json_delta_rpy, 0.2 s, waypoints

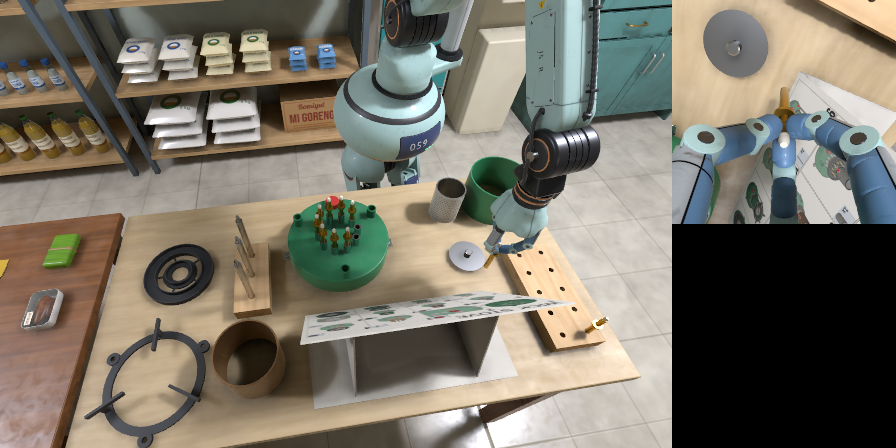R 482 -128 167, 0 0 -100, 87 -49 0, 4, tips 0 -10 146, 9 5 146, -8 5 146. Base. Camera 654 -610 766, -52 30 -80, 52 86 -1

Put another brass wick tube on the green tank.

{"arm": {"position": {"x": -43.6, "y": -33.5, "z": 4.6}, "rotation": {"roll": -0.4, "pitch": 0.3, "yaw": -4.5}, "grip": 0.01, "thumb": {"thumb_x": 0.0, "thumb_y": 13.8, "thumb_z": -8.0}, "index": {"index_x": -18.9, "index_y": -10.5, "index_z": -13.1}, "middle": {"middle_x": 19.0, "middle_y": -11.4, "middle_z": -14.0}}, "base": {"forward": -0.3, "left": -0.1, "turn_left": 0.0}}
